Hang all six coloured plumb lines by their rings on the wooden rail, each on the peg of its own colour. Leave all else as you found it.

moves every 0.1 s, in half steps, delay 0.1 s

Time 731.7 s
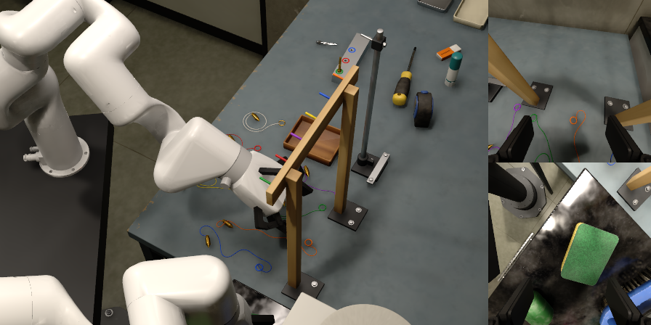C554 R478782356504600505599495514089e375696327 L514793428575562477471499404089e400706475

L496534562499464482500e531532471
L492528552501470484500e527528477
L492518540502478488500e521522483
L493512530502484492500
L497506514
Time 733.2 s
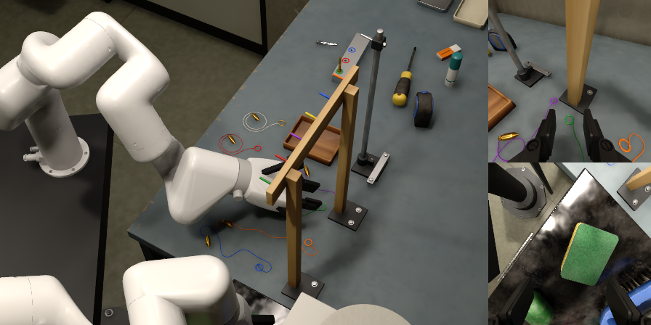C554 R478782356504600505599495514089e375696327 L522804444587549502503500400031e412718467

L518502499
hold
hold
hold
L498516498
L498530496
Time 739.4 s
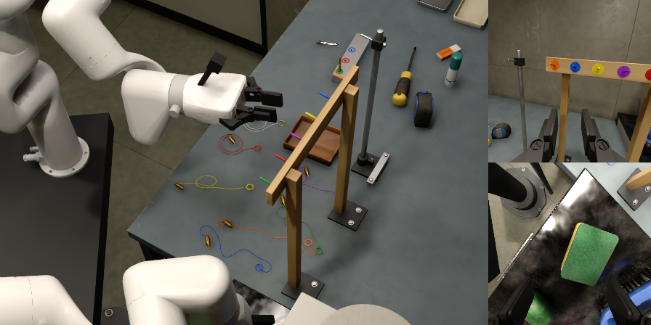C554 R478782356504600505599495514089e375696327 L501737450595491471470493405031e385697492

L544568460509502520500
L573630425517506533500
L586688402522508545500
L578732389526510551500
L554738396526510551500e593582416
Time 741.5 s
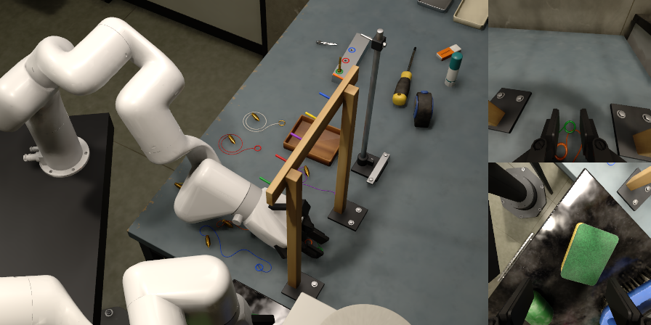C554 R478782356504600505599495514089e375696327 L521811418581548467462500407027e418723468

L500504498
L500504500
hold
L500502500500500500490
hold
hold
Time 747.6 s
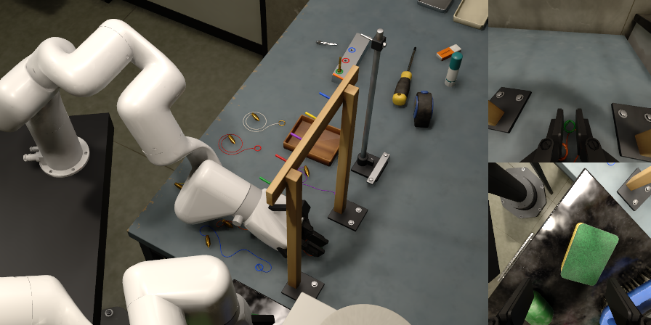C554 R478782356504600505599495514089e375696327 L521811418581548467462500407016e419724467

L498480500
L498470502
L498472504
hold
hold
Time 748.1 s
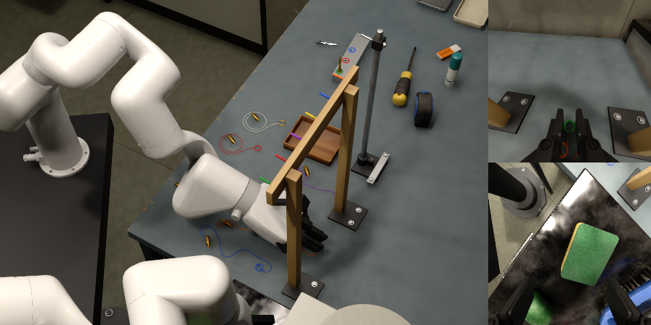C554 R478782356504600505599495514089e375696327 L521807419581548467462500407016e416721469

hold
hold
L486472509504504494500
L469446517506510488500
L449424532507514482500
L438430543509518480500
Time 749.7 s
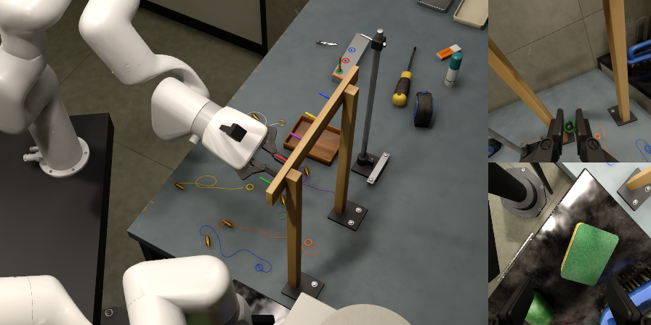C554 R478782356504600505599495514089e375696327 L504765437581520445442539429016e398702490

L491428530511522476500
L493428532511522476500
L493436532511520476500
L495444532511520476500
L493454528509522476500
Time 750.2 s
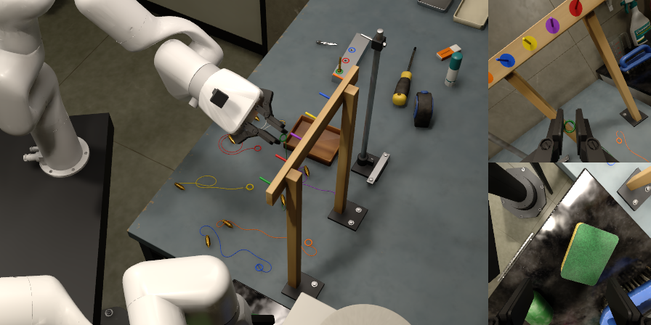C554 R478782356504600505599495514089e375696327 L502748445574509433441558444016e394699497

L495458524511522476500
L497464518511520476500
L498462508511520476500
L498466500511520476500
L498464494511520476500
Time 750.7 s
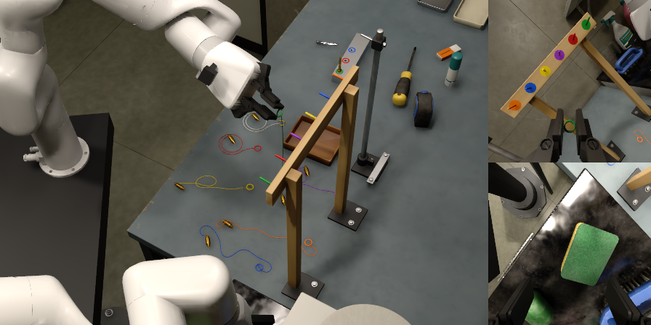C554 R478782356504600505599495514089e375696327 L500737450562501421447575460016e398701499

L491462478509520476500
L489458464509520476500
L482458447511520476500
L477462431511520476500
L475476423511520476500
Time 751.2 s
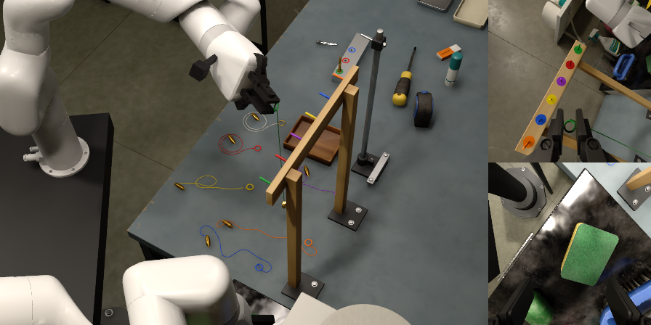C554 R478782356504600505599495514089e375696327 L498727444547497412459588475016e402703499

L475492421509518478500
L475502421505512484500
L473502419504508490500
L473500419
L475500423
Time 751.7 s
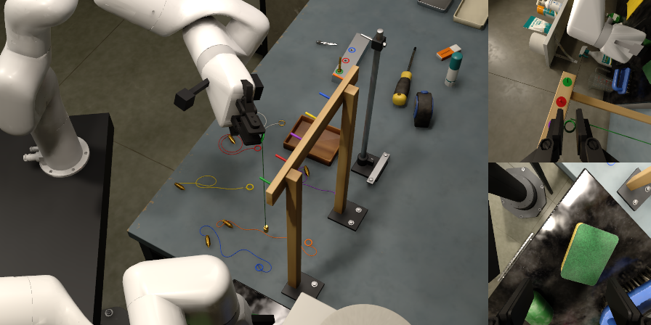C554 R478782356504600505599495514089e375696327 L491725424534497406472595486016e403703494

L475500427
L479500437
L486500457
L491500470
L493498486
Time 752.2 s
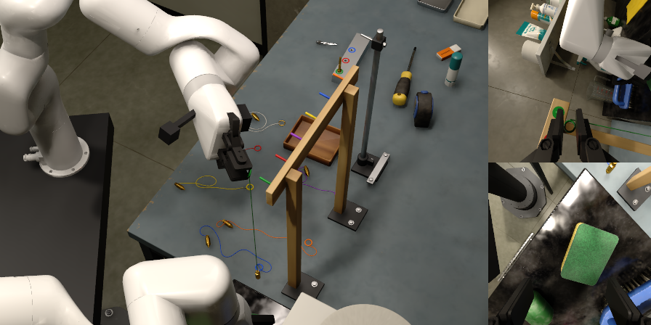C554 R478782356504600505599495514089e375696327 L486725407534497406472595487016e400702491

hold
hold
hold
hold
hold
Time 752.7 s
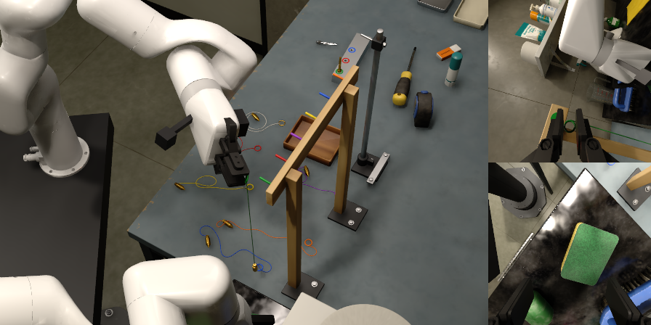C554 R478782356504600505599495514089e375696327 L485725405534497406472595487016e399702491

L502500500
hold
hold
hold
hold
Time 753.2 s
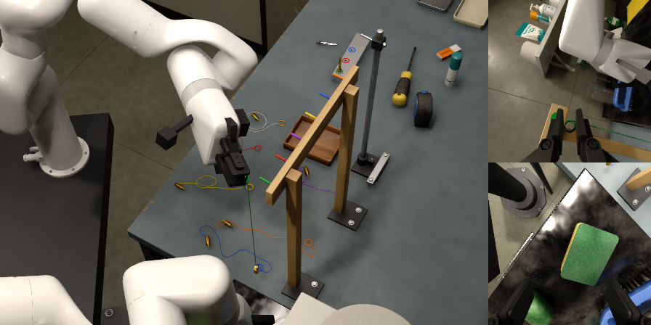C554 R478782356504600505599495514089e375696327 L486725405534497406472595487016e400702491

hold
hold
hold
hold
hold
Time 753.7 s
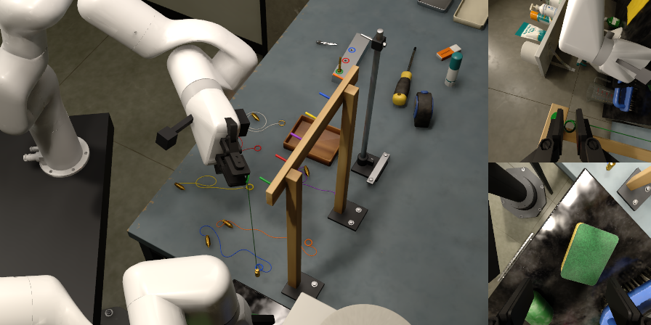C554 R478782356504600505599495514089e375696327 L486725405534497406472595487016e400702491

hold
hold
hold
hold
hold
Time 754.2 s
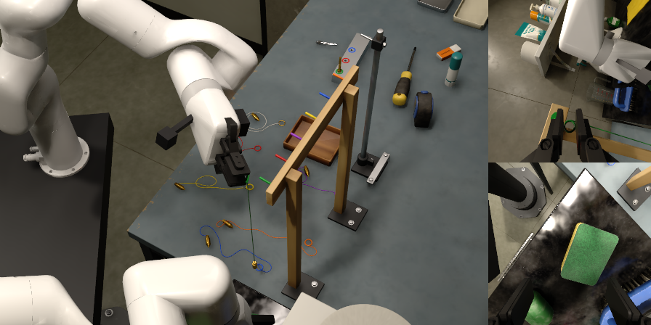C554 R478782356504600505599495514089e375696327 L486725405534497406472595487016e400702491

hold
hold
hold
hold
hold
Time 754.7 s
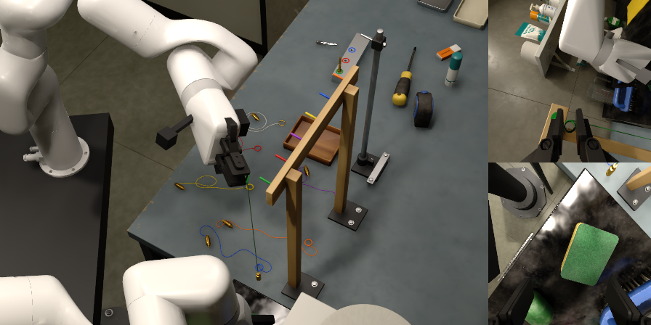C554 R478782356504600505599495514089e375696327 L486725405534497406472595487016e400702491

hold
hold
hold
hold
hold
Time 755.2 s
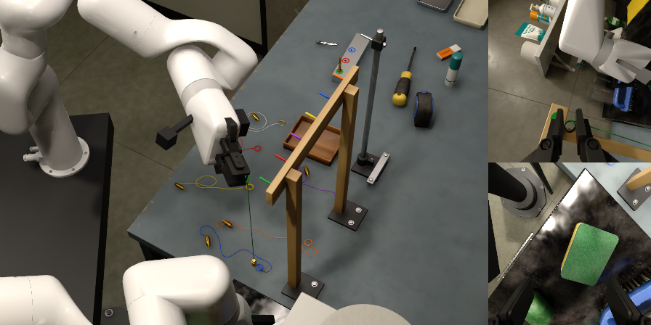C554 R478782356504600505599495514089e375696327 L486725405534497406472595487016e400702491

L498492500
L498484500
L502476496
L510476494
L514480491
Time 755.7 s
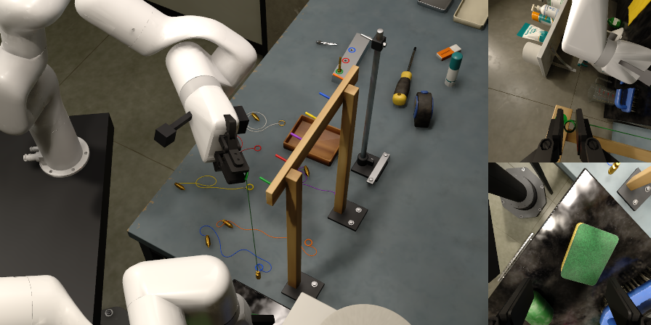C554 R478782356504600505599495514089e375696327 L486722405534497406472595487016e399702491

L516486491
L516494489
L516500489
L516504489
L516504489
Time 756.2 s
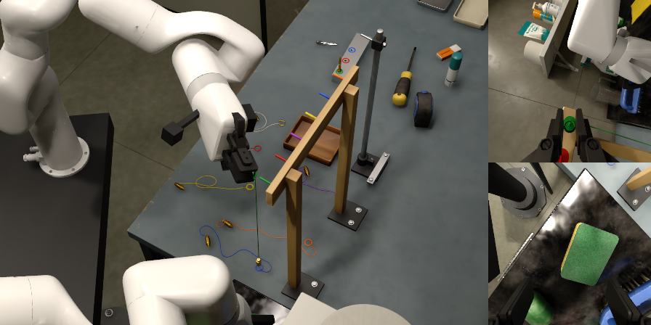C554 R478782356504600505599495514089e375696327 L489719403534497406472595487016e401703490

L516502489
L516504491
L514504491
L514506493
L508502496
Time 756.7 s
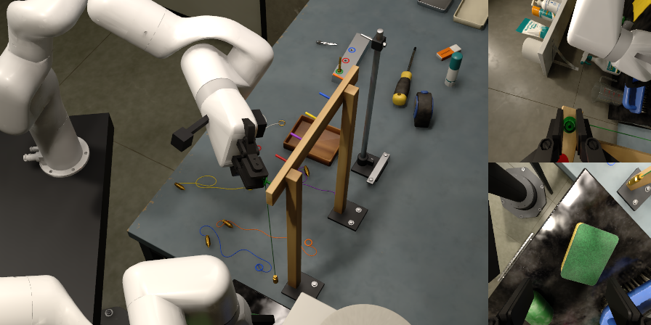C554 R478782356504600505599495514089e375696327 L493720400534497406472595487016e405705488

hold
L500500500
hold
hold
hold
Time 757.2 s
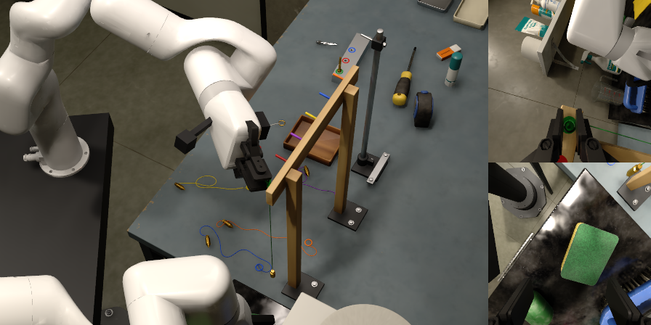C554 R478782356504600505599495514089e375696327 L494720400534497406472595487016e406706488

hold
hold
hold
hold
hold
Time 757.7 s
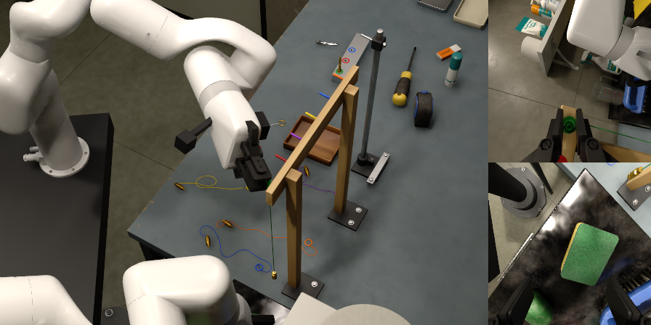C554 R478782356504600505599495514089e375696327 L494720400534497406472595487016e406706488

hold
hold
L500500500500500500515
hold
hold
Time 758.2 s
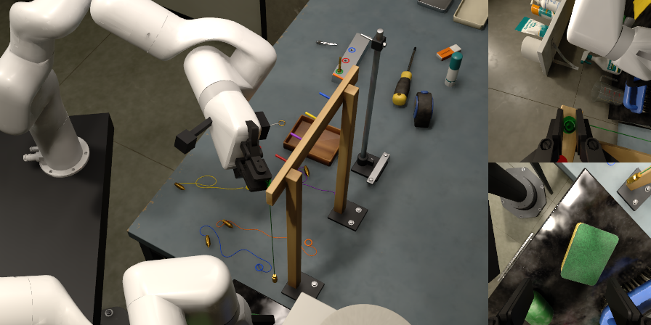C554 R478782356504600505599495514089e375696327 L494720400534497406472595487016e406706488

hold
hold
L496500502
L488496506
L473492517
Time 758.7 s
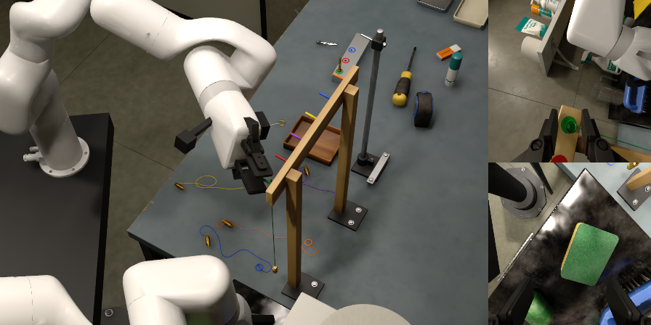C554 R478782356504600505599495514089e375696327 L494720400534497406472595487031e406706488

L457488528
L447494534
L441500536
L453506528
L477500515
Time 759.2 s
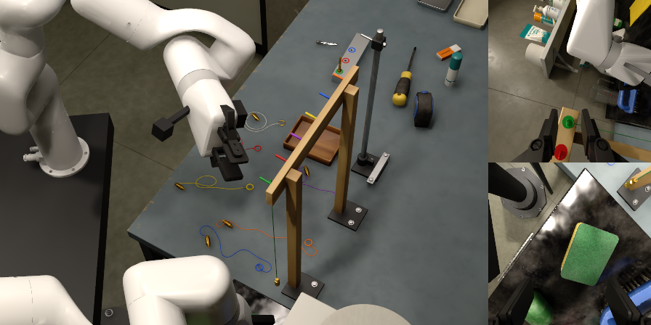C554 R478782356504600505599495514089e375696327 L483719406534497406472595487031e396700492

hold
hold
hold
hold
hold
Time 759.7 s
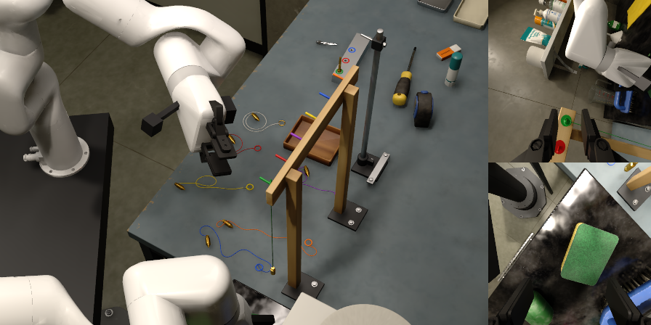C554 R478782356504600505599495514089e375696327 L480719408534497406472595487031e393699493

hold
L500500498
hold
hold
hold
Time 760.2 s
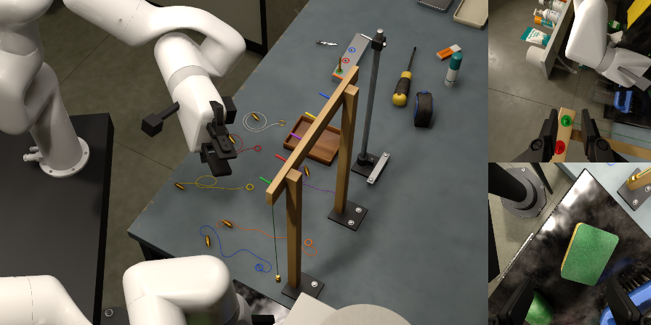C554 R478782356504600505599495514089e375696327 L480719408534497406472595487031e393699493

hold
hold
hold
hold
hold
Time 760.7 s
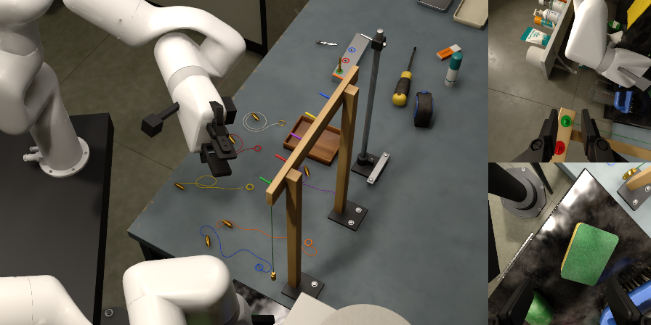C554 R478782356504600505599495514089e375696327 L480719408534497406472595487031e393699493

hold
hold
hold
hold
hold
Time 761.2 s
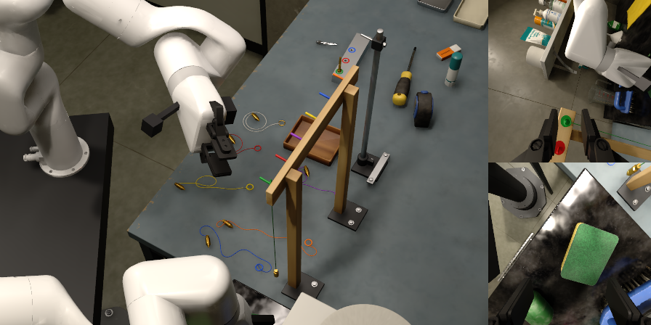C554 R478782356504600505599495514089e375696327 L480719408534497406472595487031e393699493

hold
hold
hold
hold
hold
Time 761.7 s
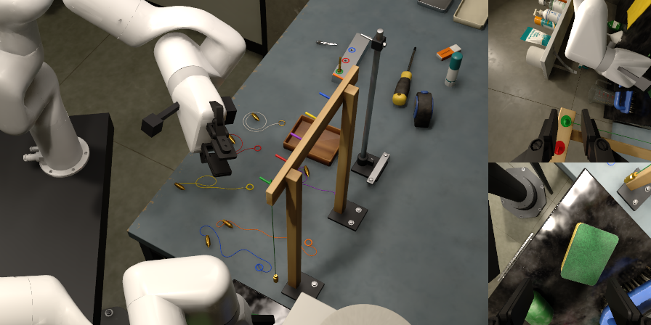C554 R478782356504600505599495514089e375696327 L480719408534497406472595487031e393699493

hold
hold
hold
hold
hold
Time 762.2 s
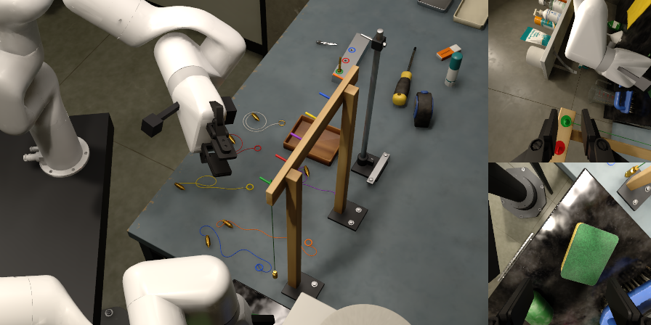C554 R478782356504600505599495514089e375696327 L480719408534497406472595487031e393699493

hold
hold
hold
hold
hold
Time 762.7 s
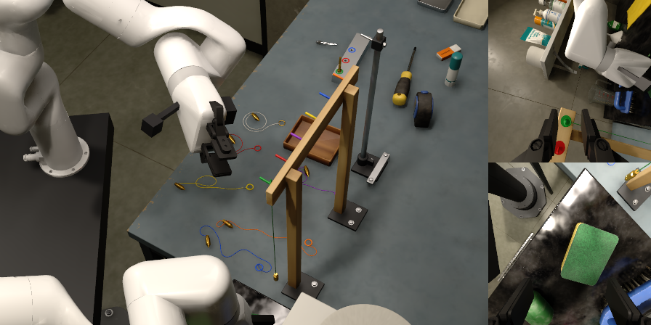C554 R478782356504600505599495514089e375696327 L480719408534497406472595487031e393699493

L506508508494490512500
L513520520489482522500
L519540533487476529500
L530558545487476531500
L536566553487476531500
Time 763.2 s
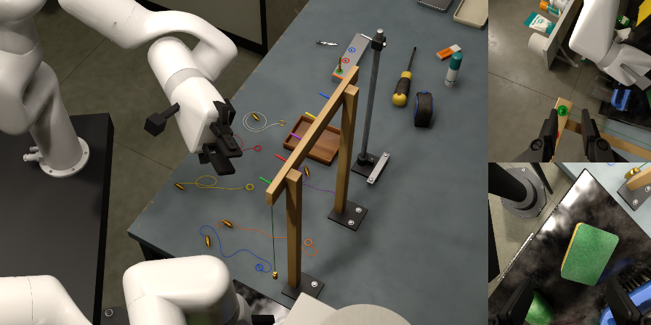C554 R478782356504600505599495514089e375696327 L483723411544497410462590478031e390698494

L540572554487476531500
L540572552487476531500
L540574552487474531500
L540574548487474529500
L540576546487476531500
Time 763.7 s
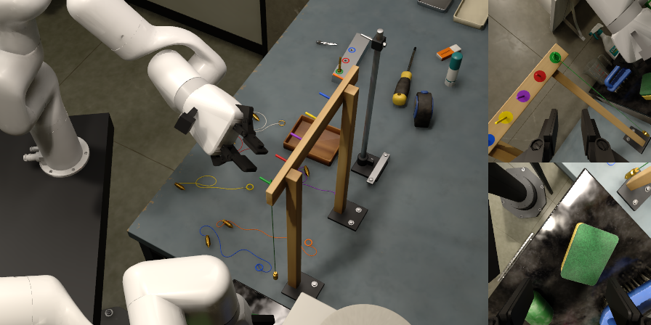C554 R478782356504600505599495514089e375696327 L492740425562502422446574459031e393699494

L542574546487476531500
L542574548487474529500e529514487
L542578546487474531500e531516485
L544576544487476531500
L546574544487476531500
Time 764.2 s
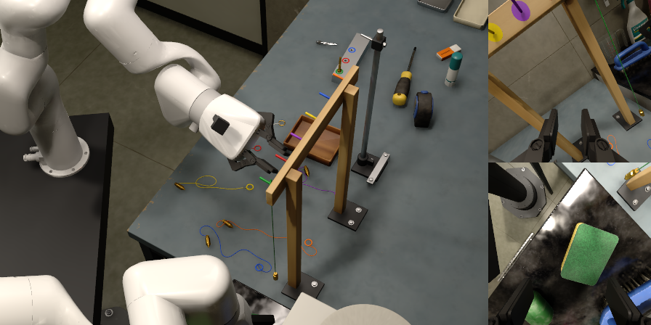C554 R478782356504600505599495514089e375696327 L503760436575512435440553440031e400702492

L546578540487476529500
L546576538487474529500
L546578538487474531500
L547574536487476531500
L547578532487476531500
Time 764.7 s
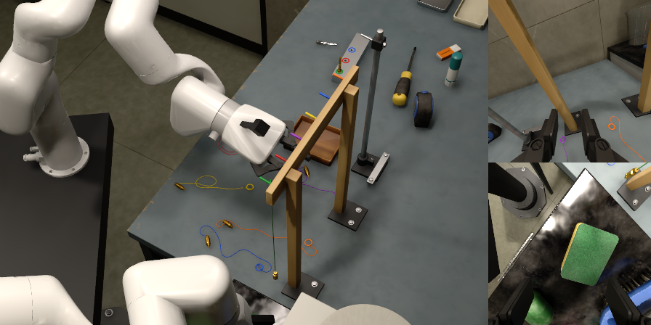C554 R478782356504600505599495514089e375696327 L514779447583526450444529422031e409707490

L551578530487476531500
L551576522487476531500
L555572516487476529500
L552568506489476528500
L542550496493484518500
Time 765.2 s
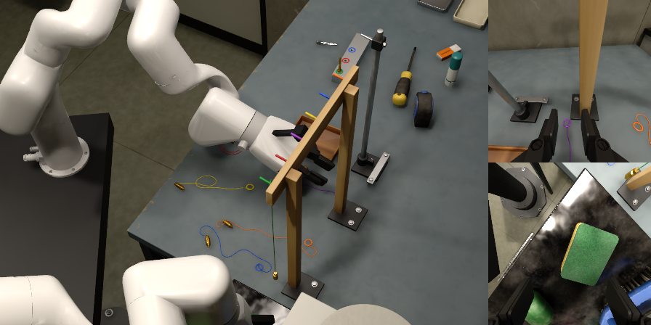C554 R478782356504600505599495514089e375696327 L527798454583543463457506410031e419715490

L530526493
L514514493
hold
hold
hold
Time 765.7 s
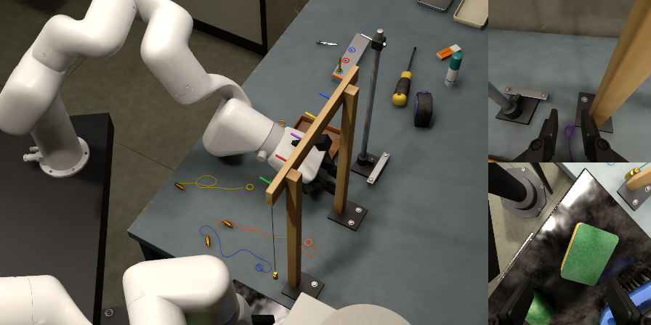C554 R478782356504600505599495514089e375696327 L534805453581548467463500407031e423720488

hold
hold
L500512500500500500492
L500524500
L500530500
L502520500
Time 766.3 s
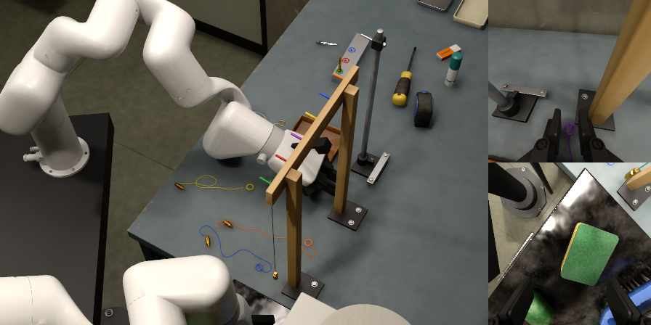C554 R478782356504600505599495514089e375696327 L534809453581548468463500407023e425721488

L502512500
L500510500500500500495
L500506500
L500506500
hold
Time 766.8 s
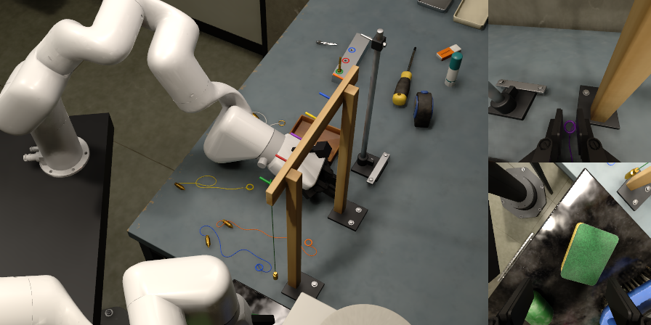C554 R478782356504600505599495514089e375696327 L534811453581548467463500407018e426723487

hold
L500502500500500500494
hold
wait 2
L498498500
L498490500
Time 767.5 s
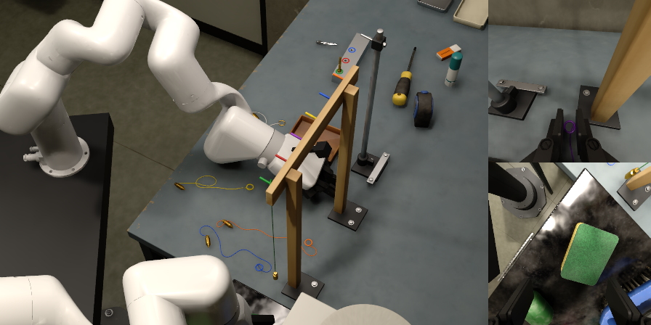C554 R478782356504600505599495514089e375696327 L534811453582548468463500407016e427723487

L500480500
L500470502
L498474502
hold
hold
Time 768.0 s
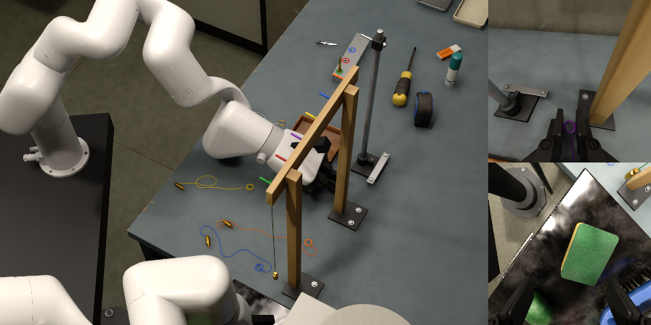C554 R478782356504600505599495514089e375696327 L534807453582548468463500407016e424720488

hold
hold
L492474504504506496500
L482446511506510488500
L471424521507514482500
L461430524509518480500
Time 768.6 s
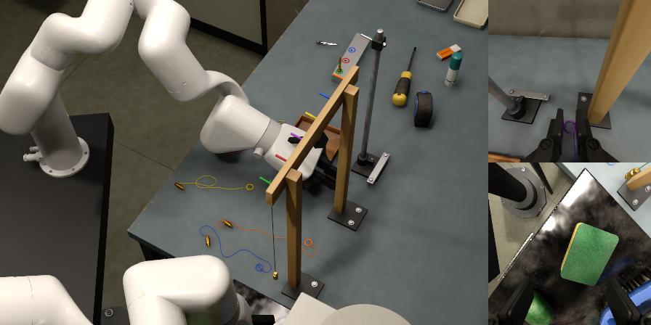C554 R478782356504600505599495514089e375696327 L532801454582545466460503408016e421717489

L465428525511520476500
L475426519511522476500
L483428517509520476500
L485426517509520476500
L485428515511522476500
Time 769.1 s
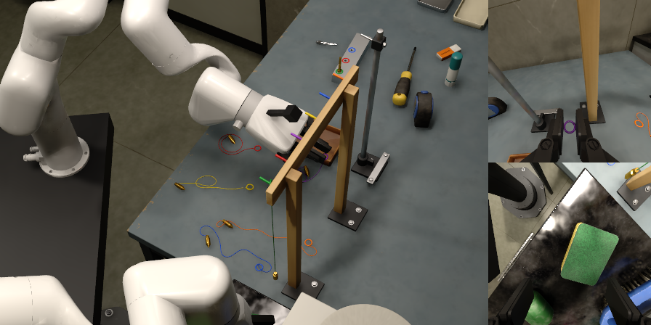C554 R478782356504600505599495514089e375696327 L525783459584533456449520417016e414710495

L486426513511522476500
L486428513511520476500
L487426515509520474500e486492511
L487426517509520476500e490494510
L487426515511522476500
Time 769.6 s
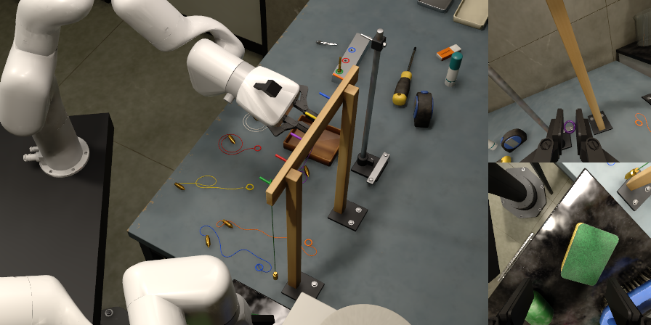C554 R478782356504600505599495514089e375696327 L521765463581520445442539429016e409706500

L487426515511522476500
L487430515511520476500
L487436517511520474500
L487442515511520474500
L491456514511522476500
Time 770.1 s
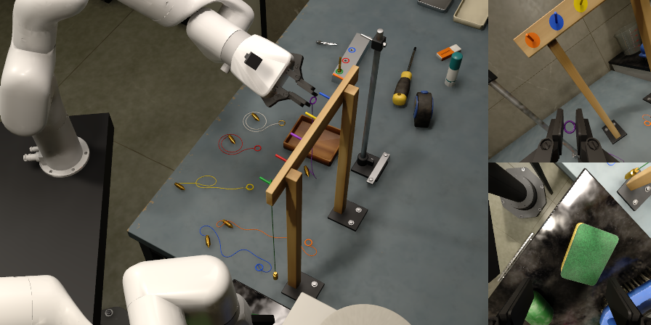C554 R478782356504600505599495514089e375696327 L517747466574509433442558444016e407705503

L490460512509522476500
L494464508509520476500
L496464504509520476500
L496464498511520476500
L496466494511520476500
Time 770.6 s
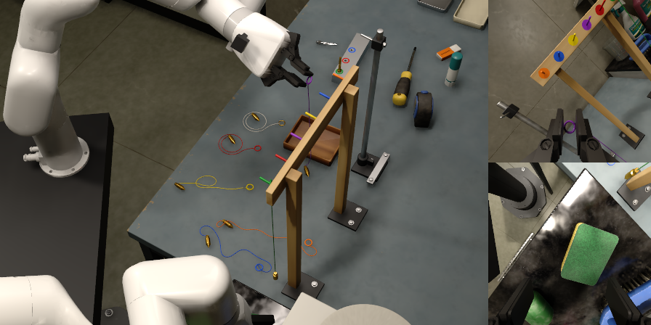C554 R478782356504600505599495514089e375696327 L515737469562501421447575459016e411708506

L491462480511520476500
L487460465511520476500
L480456447509520476500
L475460435509520476500
L473476427509520476500
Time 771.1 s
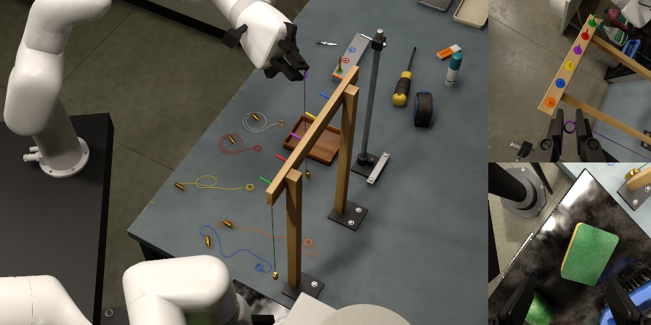C554 R478782356504600505599495514089e375696327 L512727463547497412459588476016e415711506

L471492425511518478500
L473502425507512484500
L473500425504508490500
L471500423
L471502425
